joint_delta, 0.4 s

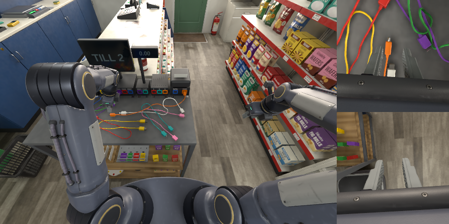R joints -3 1 -26 110 -13 43 -19, 415 -383 1010, 34 0 -94, 1 -100 0, 31. L joints -24 39 -39 87 -18 56 96, 521 324 948, 2 31 -95, 100 6 4, 32. Torso joints 498. Base. Head 0 52. Camera 49 -1 1505, 62 0 -79, 0 -100 0

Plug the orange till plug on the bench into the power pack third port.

L577391554646553277421468 B500500500 E500499
